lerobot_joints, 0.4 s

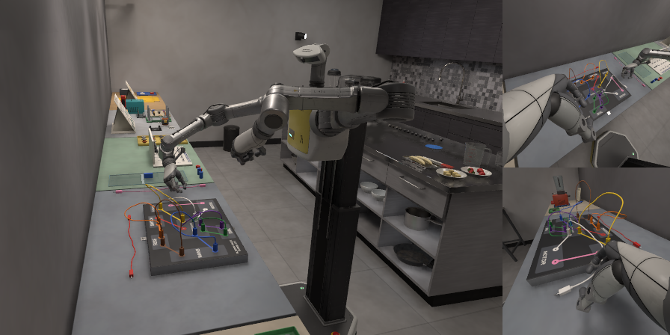R joints 57 53 -72 72 136 -60 -39, 599 -225 60, -52 32 -79, 53 85 -1, 19, tips 16 26 122, 18 75 123, 7 47 80, -11 44 71. L joints 94 108 -88 117 139 -61 20, 464 371 403, -42 -54 -73, -90 29 31, 14, tips 16 -29 122, 18 -72 124, 7 -47 80, -11 -43 71. Torso joints 846. Base. Camera 840 1479 759, -31 -90 -32, -95 31 4
{"right_j1.pos": 57.0, "right_j2.pos": 53.1, "right_j3.pos": -71.9, "right_j4.pos": 72.1, "right_j5.pos": 135.6, "right_j6.pos": -60.2, "right_j7.pos": -39.3, "right_grip.pos": 18, "right_thumb_x.pos": 15.7, "right_thumb_y.pos": 26.1, "right_thumb_z.pos": 122.2, "right_index_x.pos": 17.6, "right_index_y.pos": 75.3, "right_index_z.pos": 123.3, "right_middle_x.pos": 7.0, "right_middle_y.pos": 47.2, "right_middle_z.pos": 80.0, "right_ring_x.pos": -11.1, "right_ring_y.pos": 43.6, "right_ring_z.pos": 71.2, "left_j1.pos": 94.2, "left_j2.pos": 108.2, "left_j3.pos": -87.7, "left_j4.pos": 117.4, "left_j5.pos": 138.9, "left_j6.pos": -60.8, "left_j7.pos": 19.7, "left_grip.pos": 14, "left_thumb_x.pos": 16.2, "left_thumb_y.pos": -29.2, "left_thumb_z.pos": 122.1, "left_index_x.pos": 17.5, "left_index_y.pos": -72.4, "left_index_z.pos": 123.6, "left_middle_x.pos": 7.1, "left_middle_y.pos": -46.5, "left_middle_z.pos": 79.7, "left_ring_x.pos": -10.8, "left_ring_y.pos": -43.1, "left_ring_z.pos": 71.4, "t1.pos": 845.6, "forward.pos": 0.0, "left.pos": 0.0, "turn_left.pos": 0.0}

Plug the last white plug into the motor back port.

{"right_j1.pos": 55.2, "right_j2.pos": 55.2, "right_j3.pos": -74.0, "right_j4.pos": 77.4, "right_j5.pos": 136.4, "right_j6.pos": -54.4, "right_j7.pos": -38.2, "right_grip.pos": 18, "right_thumb_x.pos": 16.1, "right_thumb_y.pos": 25.9, "right_thumb_z.pos": 122.2, "right_index_x.pos": 17.6, "right_index_y.pos": 75.4, "right_index_z.pos": 123.3, "right_middle_x.pos": 6.9, "right_middle_y.pos": 46.8, "right_middle_z.pos": 79.8, "right_ring_x.pos": -11.1, "right_ring_y.pos": 43.6, "right_ring_z.pos": 70.6, "left_j1.pos": 94.2, "left_j2.pos": 108.1, "left_j3.pos": -87.7, "left_j4.pos": 117.4, "left_j5.pos": 138.8, "left_j6.pos": -60.8, "left_j7.pos": 19.8, "left_grip.pos": 14, "left_thumb_x.pos": 16.0, "left_thumb_y.pos": -29.4, "left_thumb_z.pos": 122.1, "left_index_x.pos": 17.3, "left_index_y.pos": -72.2, "left_index_z.pos": 123.6, "left_middle_x.pos": 7.1, "left_middle_y.pos": -46.6, "left_middle_z.pos": 79.8, "left_ring_x.pos": -10.8, "left_ring_y.pos": -43.1, "left_ring_z.pos": 71.5, "t1.pos": 845.3, "forward.pos": 0.0, "left.pos": 0.0, "turn_left.pos": 0.0}
